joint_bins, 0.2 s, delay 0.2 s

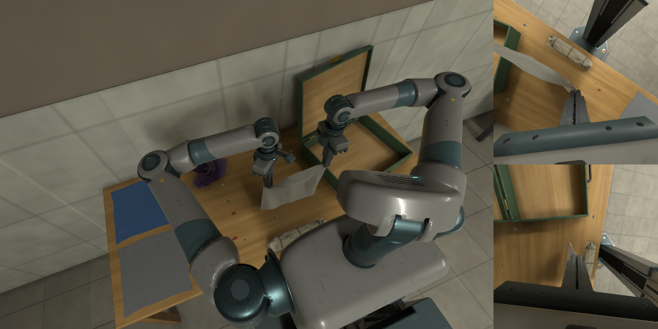R joints 96 51 -94 133 100 -89 -5, 415 -222 316, -13 0 -99, -99 5 13, 2. L joints 83 19 -79 122 96 -99 144, 416 19 317, -13 0 -99, -64 76 9, 2. Torso joints 842. Base. Camera 5 231 1168, 51 -17 -84, -37 -93 -4

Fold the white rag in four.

120 127 124 131 129 130 131 6 119 129 125 131 129 133 130 6 128 128 128 128
